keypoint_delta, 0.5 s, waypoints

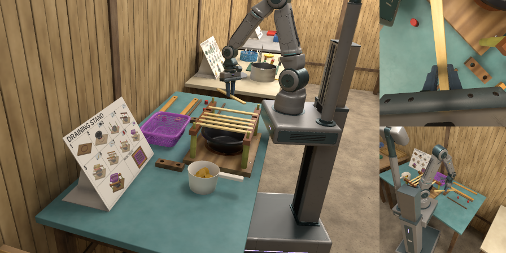R 246 592 1676, 9 99 -14, -86 0 -51, 19. Base. Camera 771, 2 43 90, 100 -4 0

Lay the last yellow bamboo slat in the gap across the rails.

R457443332492499510538499515 B500500500
